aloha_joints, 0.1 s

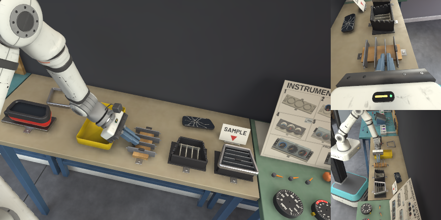R joints -14 35 127 -89 50 -23, 538 -60 887, 36 -70 -61, -89 -46 0, 5. Torso joints 486. Camera 149 -390 1560, 61 36 -70, 60 -79 12
[-0.238, 0.603, 2.224, -1.556, 0.877, -0.399, 0.05, 0.486]

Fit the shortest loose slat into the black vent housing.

[-0.238, 0.603, 2.224, -1.556, 0.877, -0.399, 0.00, 0.486]
